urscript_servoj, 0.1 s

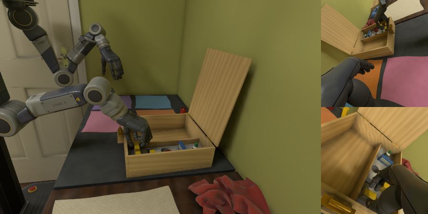R joints -4 18 14 89 4 -70 -13, 548 -234 81, 1 1 -100, 100 3 1, 22, tips 16 28 125, 24 66 125, 7 66 125, -10 40 62, -22 39 57. L joints 16 27 -3 110 40 -115 -44, 434 182 223, 0 0 -100, -57 82 0, 96, tips 15 12 123, 21 -106 124, 4 -106 125, -13 -107 122, -28 -104 102. Torso joints 613. Base. Camera 509 -787 469, 19 90 -40, 98 -18 5
servoj([-0.0634, 0.3163, 0.2385, 1.5572, 0.0679, -1.2238, -0.2185]) # right
rq_move(195) # right
set_thumb([0.016, 0.028, 0.125]) # right
set_index([0.024, 0.066, 0.125]) # right
set_middle([0.007, 0.066, 0.125]) # right
set_ring([-0.010, 0.040, 0.062]) # right
set_little([-0.022, 0.039, 0.057]) # right
servoj([0.2820, 0.4697, -0.0474, 1.9228, 0.6952, -2.0110, -0.7662]) # left
rq_move(0) # left
set_thumb([0.015, 0.012, 0.123]) # left
set_index([0.021, -0.106, 0.124]) # left
set_middle([0.004, -0.106, 0.125]) # left
set_ring([-0.013, -0.107, 0.122]) # left
set_little([-0.028, -0.104, 0.102]) # left
set_torso([0.613])
set_base([0.000, 0.000, 0.0000])

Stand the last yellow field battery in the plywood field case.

servoj([-0.0627, 0.3182, 0.2385, 1.5624, 0.0678, -1.2309, -0.2188]) # right
set_ring([-0.010, 0.041, 0.063]) # right
